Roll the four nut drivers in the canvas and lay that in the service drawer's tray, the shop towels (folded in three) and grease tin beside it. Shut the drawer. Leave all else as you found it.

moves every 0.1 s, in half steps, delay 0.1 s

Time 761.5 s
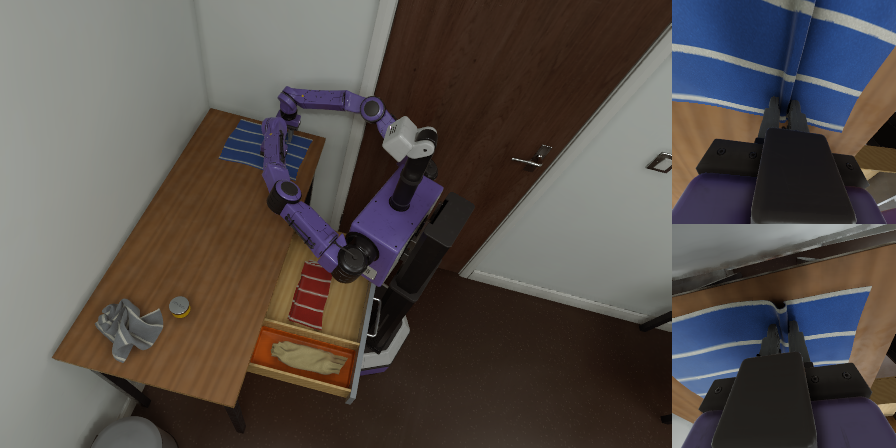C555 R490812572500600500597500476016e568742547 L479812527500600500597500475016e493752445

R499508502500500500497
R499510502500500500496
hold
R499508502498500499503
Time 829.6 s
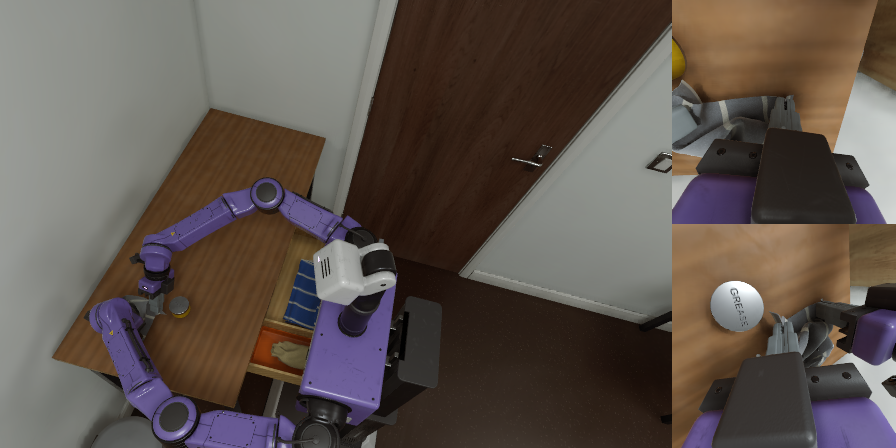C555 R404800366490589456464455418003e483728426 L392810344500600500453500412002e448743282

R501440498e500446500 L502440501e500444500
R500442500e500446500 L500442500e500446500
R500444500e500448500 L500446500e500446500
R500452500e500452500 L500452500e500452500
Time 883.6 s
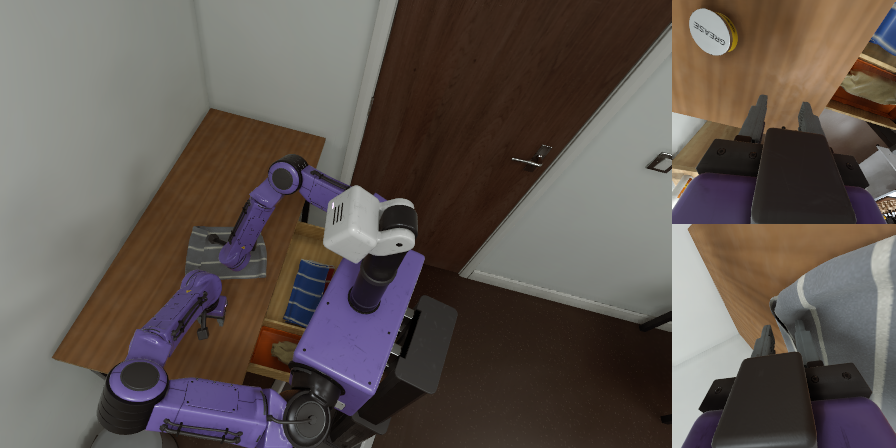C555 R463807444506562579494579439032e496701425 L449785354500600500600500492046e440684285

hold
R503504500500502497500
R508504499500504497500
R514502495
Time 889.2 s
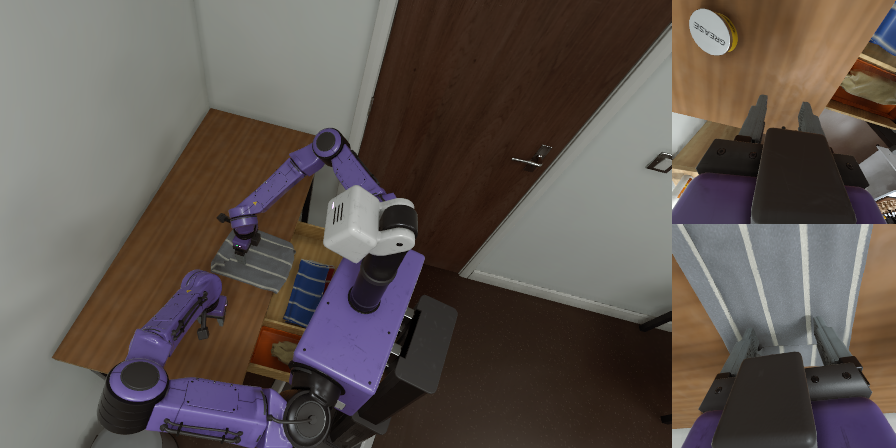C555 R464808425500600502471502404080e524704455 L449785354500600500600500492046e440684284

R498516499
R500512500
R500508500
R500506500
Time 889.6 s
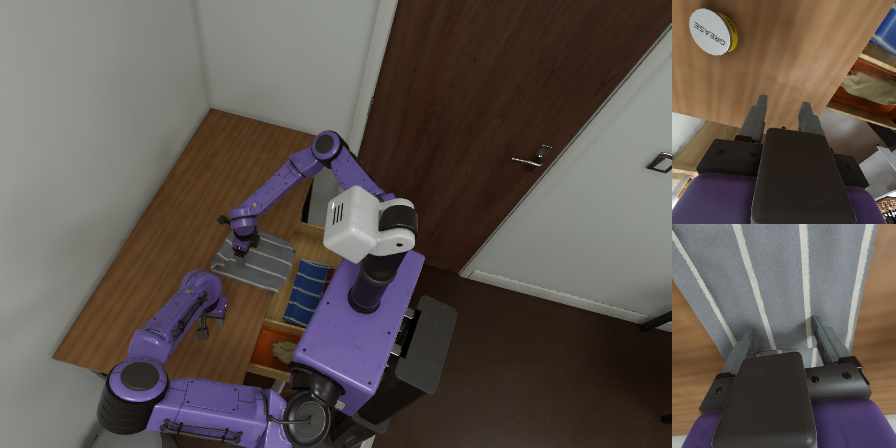C555 R464811425500600500470500404080e524706455 L449785354500600500600500492046e440684284

hold
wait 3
R500502500
hold
R500504500
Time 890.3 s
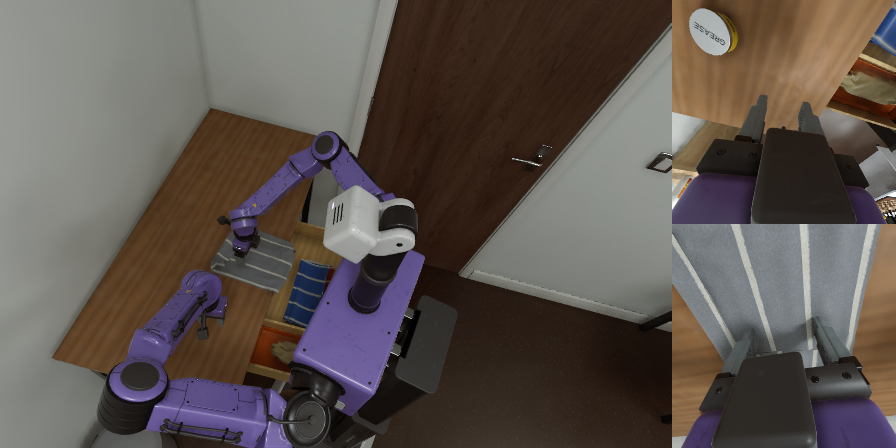C555 R464812425500600500470500404080e524706455 L449785354500600500600500492046e440684285

R501504498
R510504497
R517502495
R524504496
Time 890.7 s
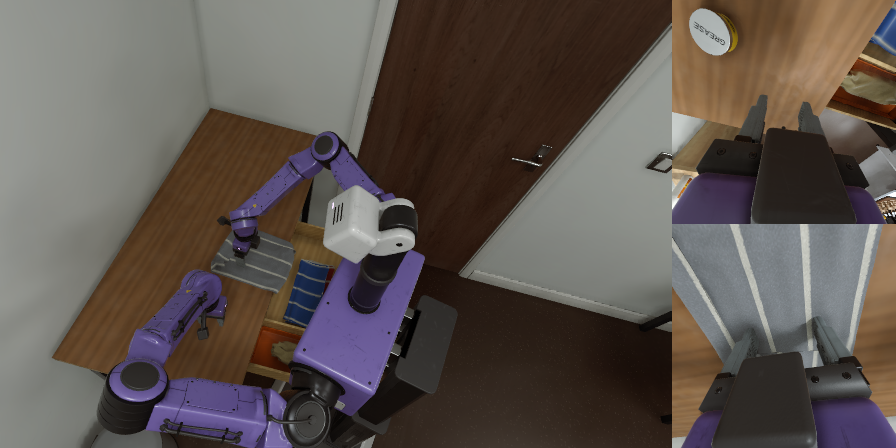C555 R464812425500600500470500404080e524707455 L449785354500600500600500492046e440684285

R525502494
R527502495
R527502495
R527504495
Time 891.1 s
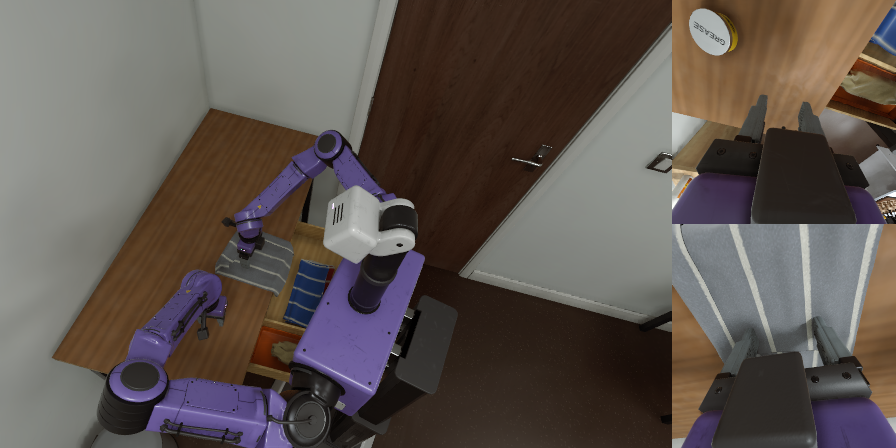C555 R468812424499600500470500404080e526706456 L449785354500600500600500492046e440684284

R527504495
R527502495
R527502495
R527502495
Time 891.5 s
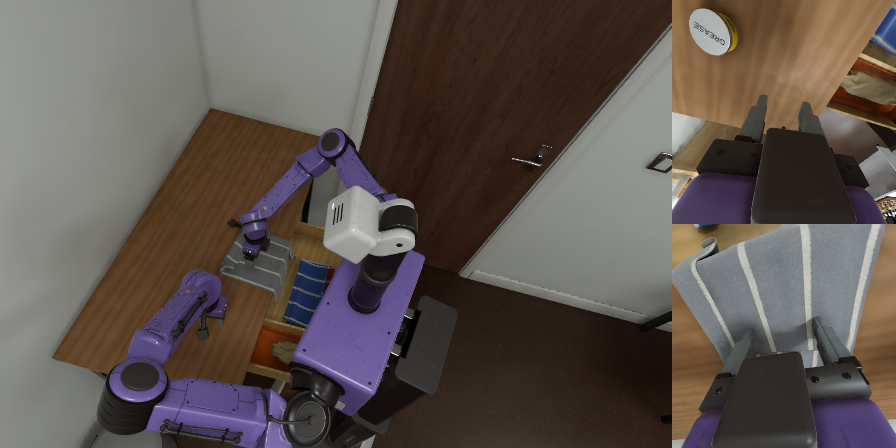C555 R472812423499600500470500404080e529706458 L449785354500600500600500492046e440684284

R527504495
R525504494
R525502494
R528502494
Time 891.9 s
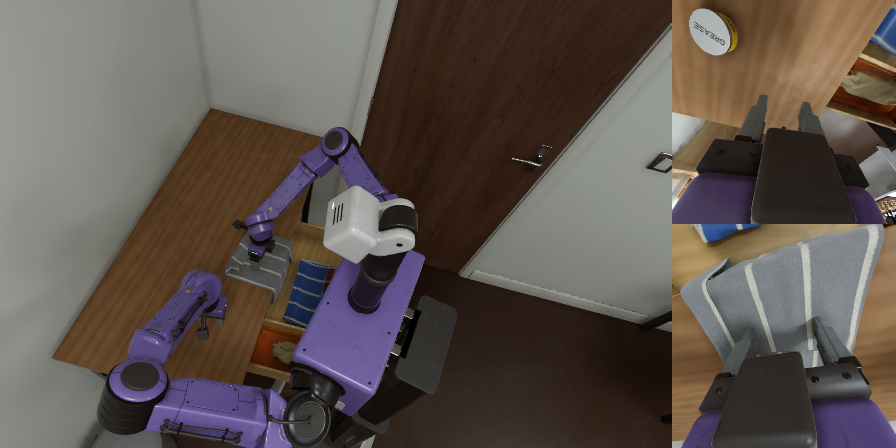C555 R476812422499600500470500404080e531705459 L449785354500600500600500492046e440684284

R527502495
R527504495
R524504496
R518504496
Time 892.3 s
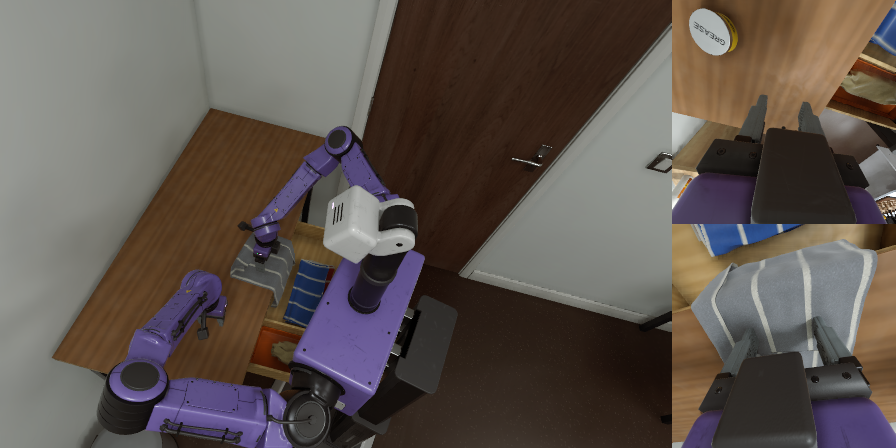C555 R481812421499600500470500404080e534705460 L449785354500600500600500492046e440684284

hold
hold
hold
hold
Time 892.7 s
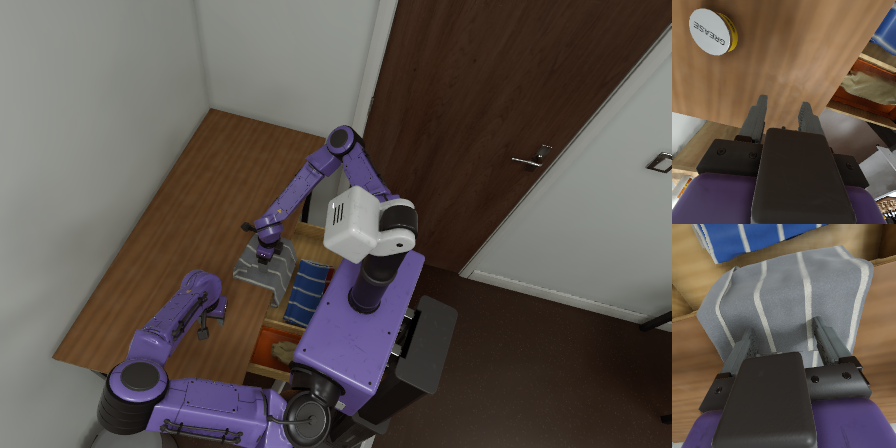C555 R483812421499600500470500404080e535705460 L449785354500600500600500492046e440684284

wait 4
R503502500
R497502500
R488502503
R479502504
R473502505
R471502505
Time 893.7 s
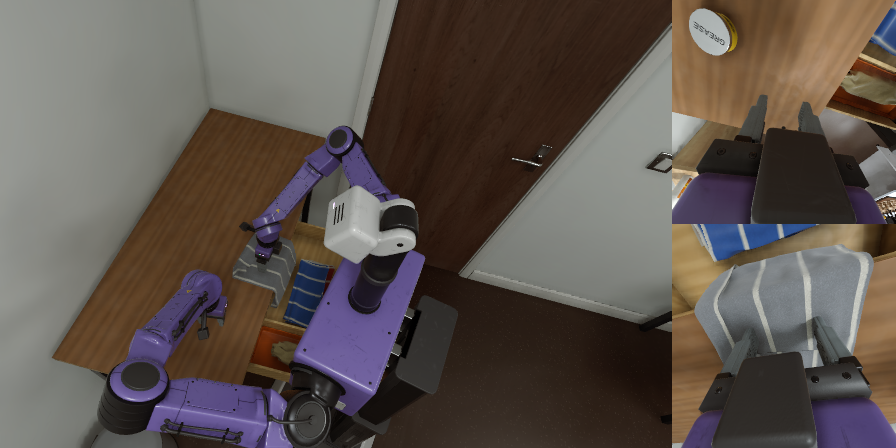C555 R481812421500600500470500404080e534705460 L449785354500600500600500492046e440684285

R471502505
R472502503
R472502503
R472502503
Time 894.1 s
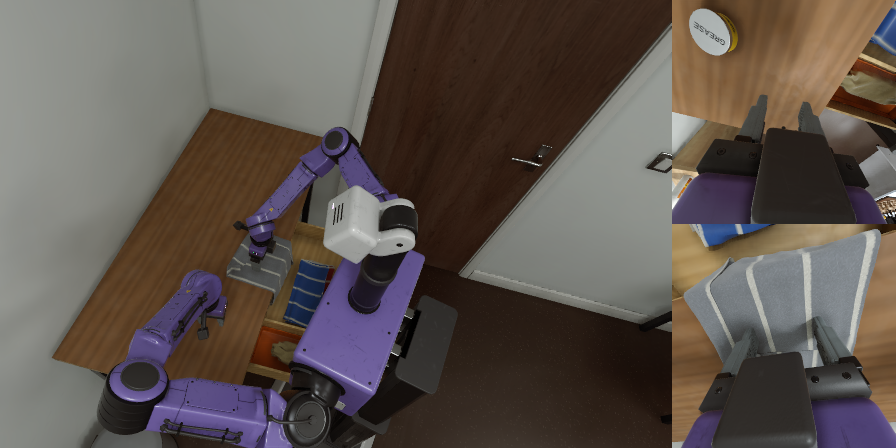C555 R476812422500600500470500404080e531705458 L449785354500600500600500492046e440684285

R471502505
R471502505
R471502505
R472502503
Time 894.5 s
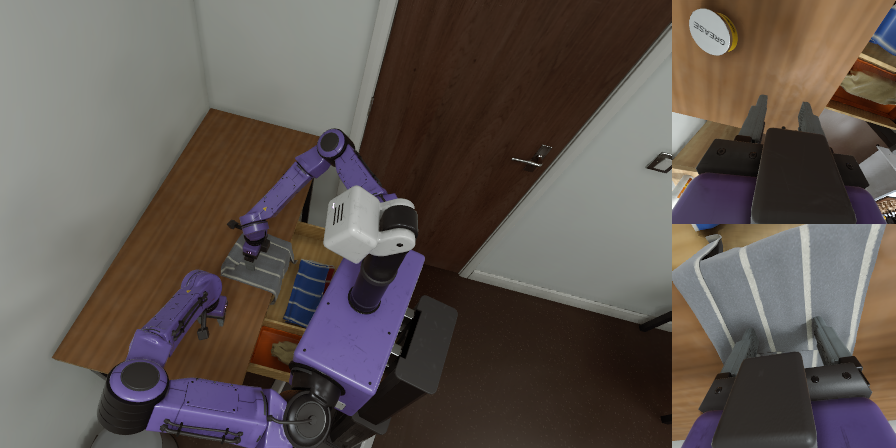C555 R471812422500600500471500404080e528706457 L449785354500600500600500492046e440684285

R473502505
R472502503
R472502503
R471502505
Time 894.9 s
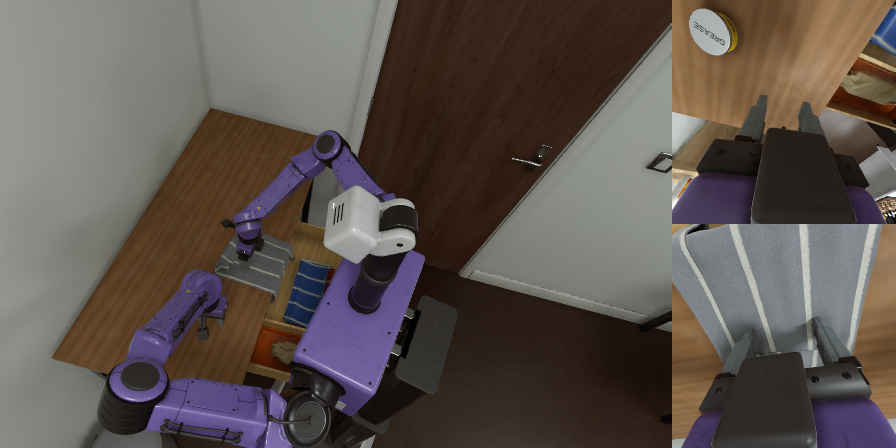C555 R466812423500600500470500404080e525706455 L449785354500600500600500492046e440684285

R471502505
R471502505
R471502505
R473502505
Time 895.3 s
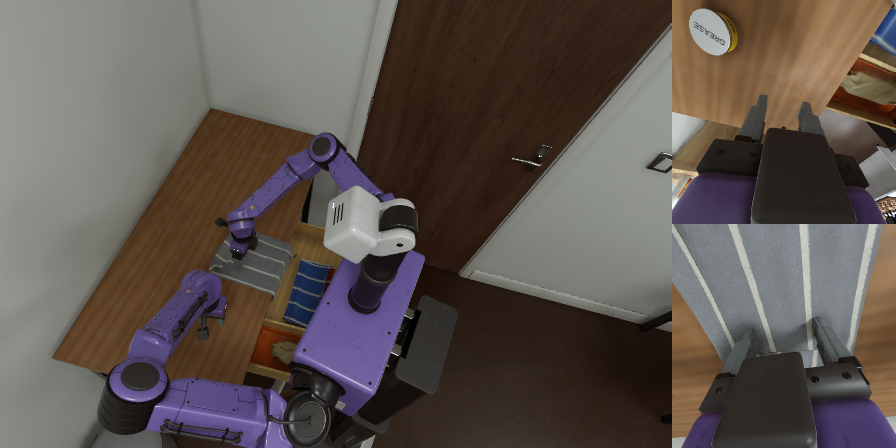C555 R461812424500600500470500404080e522707454 L449785354500600500600500492046e440684285

R473502505
R472502503
R472502503
R472502503
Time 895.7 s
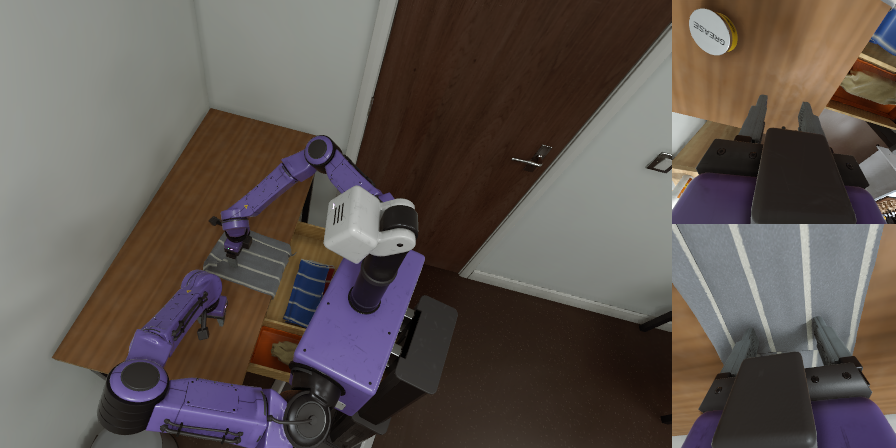C555 R457812424500600500471500404080e519708452 L449785354500600500600500492046e440684285

R471504505
R471504505
R473502505
R472502503
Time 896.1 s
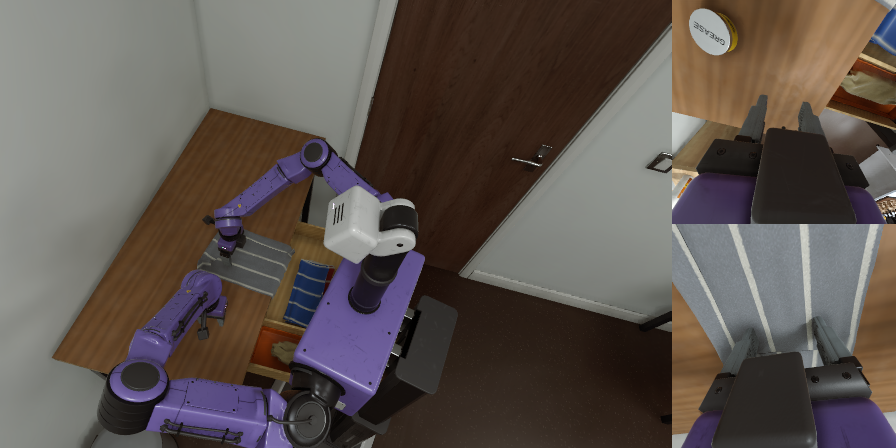C555 R452812425500600500470500404080e516709449 L449785354500600500600500492046e440684285

R471502505
R471502505
R473504505
R473502505
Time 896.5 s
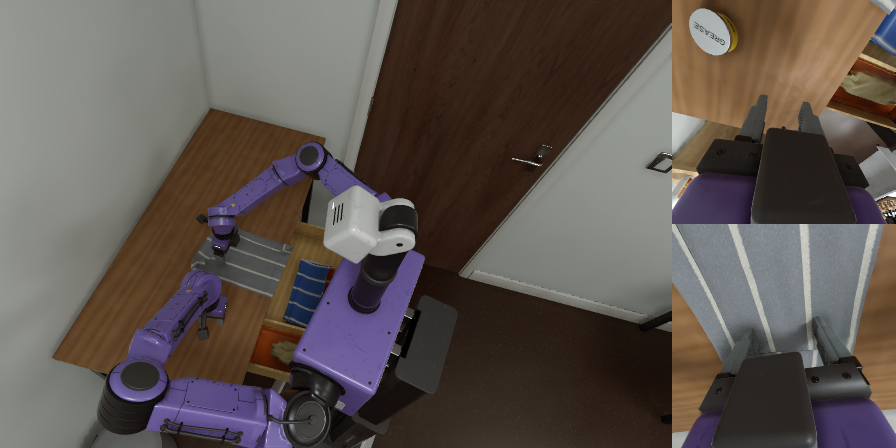C555 R446812426500600500470500404080e513711447 L449785354500600500600500492046e440684285

R472502503
R471502505
R472504503
R479504504
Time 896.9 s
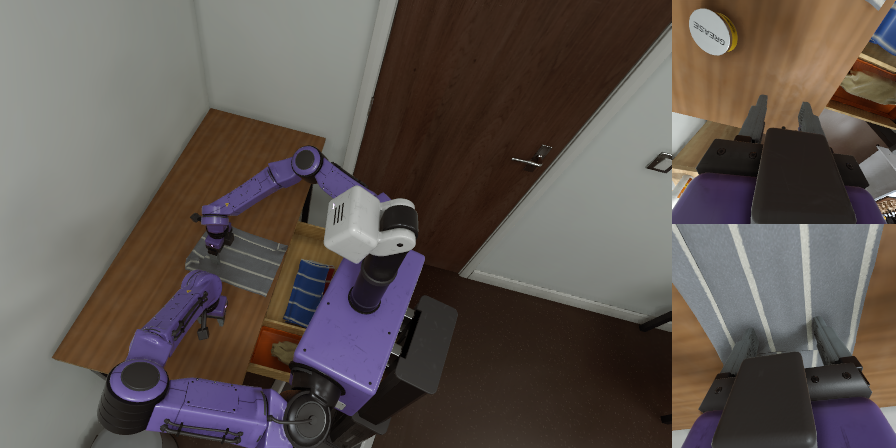C555 R442812426500600500470500404080e510712444 L449785354500600500600500492046e440684285

R488502503
hold
hold
hold
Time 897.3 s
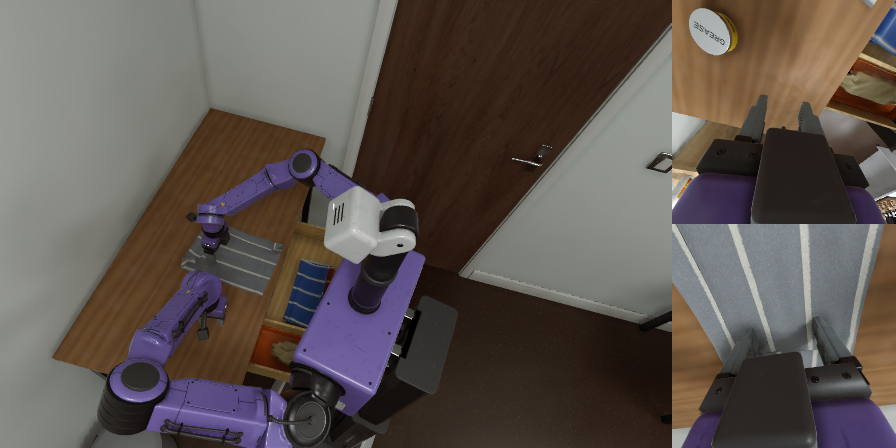C555 R439812427500600500471500404080e509713443 L449785354500600500600500492046e440684285

hold
R499500502500500500497 L500502503
R500494503 L501504508
R502484504 L504506518500502500500
R505474504499500502497 L505506527500504500500e497512523
